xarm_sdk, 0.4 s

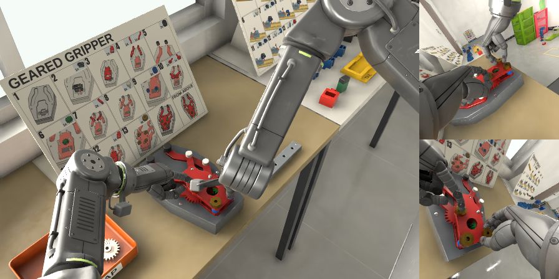R 434 -85 75, 0 0 -100, 59 -81 0, 15, tips 14 26 104, 20 53 105, 5 54 105, -8 36 47, -18 35 43. L 514 2 65, -32 -17 -93, 14 97 -22, 0, tips 27 -65 79, 24 -93 101, 4 -33 54, -8 -31 50, -19 -31 46. Base. Camera 199 316 701, 40 -56 -72, -80 -59 1
right.set_servo_cartesian([433.8, -85.4, 75.0, 179.9, -0.2, 36.2])
right.set_gripper_position(159)
right.move_thumb(13.6, 25.9, 103.8)
right.move_index(20.0, 53.0, 104.8)
right.move_middle(4.7, 54.2, 105.2)
right.move_ring(-8.2, 36.0, 47.0)
right.move_little(-18.2, 35.4, 42.8)
left.set_servo_cartesian([513.9, 2.3, 64.6, -166.8, -16.4, 168.1])
left.set_gripper_position(0)
left.move_thumb(27.1, -65.3, 79.5)
left.move_index(24.3, -93.5, 101.2)
left.move_middle(4.3, -33.5, 53.8)
left.move_ring(-8.3, -31.1, 49.6)
left.move_little(-18.6, -31.3, 45.8)
base.move(0.0, 0.0, 0.0)

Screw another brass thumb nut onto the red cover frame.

right.set_servo_cartesian([433.9, -85.8, 74.5, 179.9, 0.0, 36.9])
right.set_gripper_position(131)
right.move_thumb(13.4, 26.7, 103.8)
right.move_index(20.1, 52.1, 104.9)
right.move_middle(4.6, 54.2, 105.9)
right.move_ring(-8.3, 35.7, 47.2)
right.move_little(-17.8, 34.5, 43.4)
left.set_servo_cartesian([514.0, 2.9, 61.2, -167.7, -16.4, 168.3])
left.move_thumb(27.0, -65.2, 79.4)
left.move_index(21.3, -82.2, 105.2)
left.move_middle(4.2, -33.5, 53.7)
left.move_ring(-8.4, -31.6, 48.8)
left.move_little(-18.0, -31.1, 46.1)
base.move(0.1, 0.0, 0.0)
